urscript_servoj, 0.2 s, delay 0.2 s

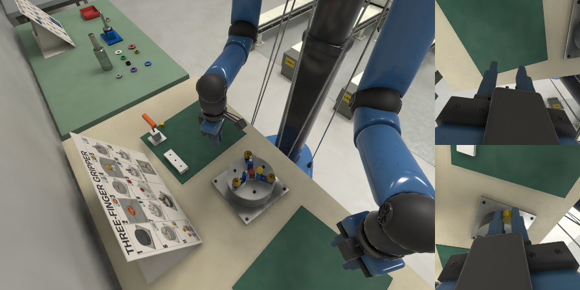R joints -28 9 94 0 -102 93, 443 -25 153, 0 0 -100, -91 -42 0, 17. L joints 27 19 93 0 -111 -56, 490 426 223, 0 0 -100, -48 -88 0, 35. Torso joints 834. Base. Camera 730 320 763, -37 -44 -82, -72 69 -5
servoj([-0.4841, 0.1523, 1.6332, 0.0008, -1.7841, 1.6197]) # right
rq_move(210) # right
servoj([0.4753, 0.3249, 1.6161, 0.0014, -1.9405, -0.9782]) # left
rq_move(161) # left
set_torso([0.834])
set_base([0.000, 0.000, 0.0000])

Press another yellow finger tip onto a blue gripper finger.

servoj([-0.6535, 0.3295, 1.4991, 0.0092, -1.8251, 1.6365]) # right
rq_move(231) # right
servoj([0.4756, 0.3244, 1.6171, 0.0021, -1.9411, -0.9783]) # left
set_base([0.000, 0.000, -0.0002])
